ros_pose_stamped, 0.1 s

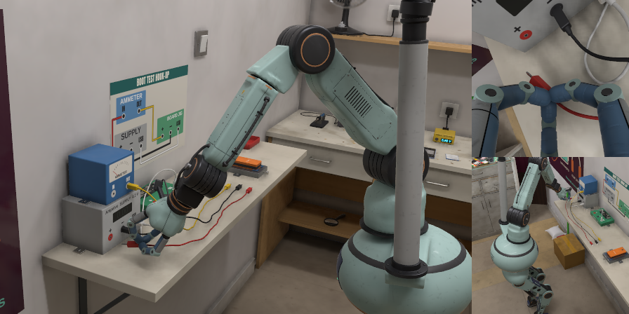R 478 340 44, 60 4 -80, -72 -41 -56, 1, tips 0 -8 131, 9 2 134, -8 3 133. Base. Camera -105 1250 644, 35 -88 -33, -92 -39 7
pose: {position: {x: 0.4783, y: 0.3400, z: 0.0436}, orientation: {x: -0.801, y: 0.509, z: -0.254, w: 0.187}}
gripper: {position: 0.0011}
thumb: {thumb_x: 0.0000, thumb_y: -0.0082, thumb_z: 0.1308}
index: {index_x: 0.0085, index_y: 0.0022, index_z: 0.1337}
middle: {middle_x: -0.0082, middle_y: 0.0026, middle_z: 0.1334}
base: {forward: 0.0000, left: 0.0000, turn_left: 0.000}

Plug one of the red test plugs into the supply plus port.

pose: {position: {x: 0.4877, y: 0.3379, z: 0.0409}, orientation: {x: -0.757, y: 0.561, z: -0.288, w: 0.171}}
gripper: {position: 0.0000}
thumb: {thumb_x: 0.0000, thumb_y: -0.0056, thumb_z: 0.1294}
index: {index_x: -0.0014, index_y: -0.0008, index_z: 0.1271}
middle: {middle_x: 0.0016, middle_y: -0.0005, middle_z: 0.1270}
base: {forward: -0.0001, left: 0.0000, turn_left: 0.000}
